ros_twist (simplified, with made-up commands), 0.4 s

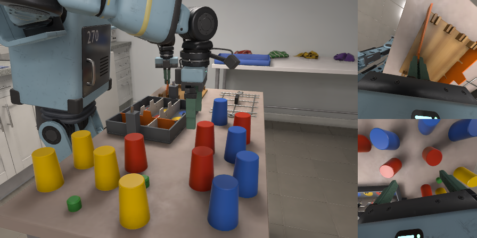R 458 -366 158, 0 0 -100, -8 -100 0, 110. L 288 325 68, 0 0 -100, 100 9 0, 3. Base. Camera 483 -964 386, -10 92 -37, 99 10 -1

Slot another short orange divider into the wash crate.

right_twist: {linear: {x: 0.000, y: 0.000, z: 0.000}, angular: {x: 0.00, y: 0.00, z: 0.00}}
right_gripper: {position: 0.110}
left_twist: {linear: {x: 0.000, y: 0.000, z: 0.019}, angular: {x: 0.00, y: 0.00, z: 0.00}}
left_gripper: {position: 0.000}
cmd_vel: {linear: {x: 0.000, y: 0.000}, angular: {z: 0.000}}
